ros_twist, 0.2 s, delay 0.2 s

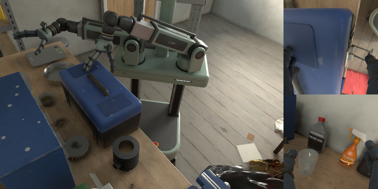R 266 -705 1079, 90 -43 -7, -39 -86 33, 126, tips 0 -75 146, 12 74 147, -12 74 147. L 346 -292 1043, 38 -16 -91, -63 68 -38, 126, tips 0 76 145, 12 -79 145, -12 -77 146. Camera 1190 -8 1708, -72 -6 -69, -13 99 6

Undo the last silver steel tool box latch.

right_twist: {linear: {x: 0.000, y: 0.000, z: 0.000}, angular: {x: 0.00, y: 0.00, z: 0.00}}
right_gripper: {position: 0.126}
right_thumb: {thumb_x: 0.000, thumb_y: 0.000, thumb_z: 0.000}
right_index: {index_x: 0.000, index_y: 0.000, index_z: 0.000}
right_middle: {middle_x: 0.000, middle_y: 0.000, middle_z: 0.000}
left_twist: {linear: {x: -0.021, y: 0.022, z: -0.022}, angular: {x: -0.30, y: -0.33, z: 0.00}}
left_gripper: {position: 0.126}
left_thumb: {thumb_x: 0.000, thumb_y: 0.000, thumb_z: 0.000}
left_index: {index_x: 0.000, index_y: 0.006, index_z: 0.001}
left_middle: {middle_x: 0.000, middle_y: 0.000, middle_z: 0.000}
